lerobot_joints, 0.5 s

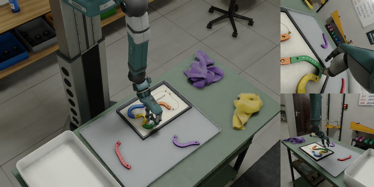R joints 17 81 102 -45 -19, 530 -140 56, 5 -23 -97, 100 -3 6, 15, tips 15 25 125, 15 68 126, 6 43 74. Torso joints 963. Camera 1116 -916 1379, -42 50 -76, 75 66 1
{"j1.pos": 17.0, "j2.pos": 81.2, "j3.pos": 101.6, "j4.pos": -45.1, "j5.pos": -19.4, "grip.pos": 16, "thumb_x.pos": 14.8, "thumb_y.pos": 25.3, "thumb_z.pos": 124.6, "index_x.pos": 15.1, "index_y.pos": 67.7, "index_z.pos": 125.8, "middle_x.pos": 6.2, "middle_y.pos": 43.4, "middle_z.pos": 74.5, "t1.pos": 962.6}

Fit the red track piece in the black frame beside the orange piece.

{"j1.pos": 33.2, "j2.pos": 85.7, "j3.pos": 88.4, "j4.pos": -41.2, "j5.pos": 24.1, "grip.pos": 16, "thumb_x.pos": 14.9, "thumb_y.pos": 25.0, "thumb_z.pos": 124.7, "index_x.pos": 14.5, "index_y.pos": 68.3, "index_z.pos": 125.8, "middle_x.pos": 6.2, "middle_y.pos": 43.2, "middle_z.pos": 74.4, "t1.pos": 962.5}
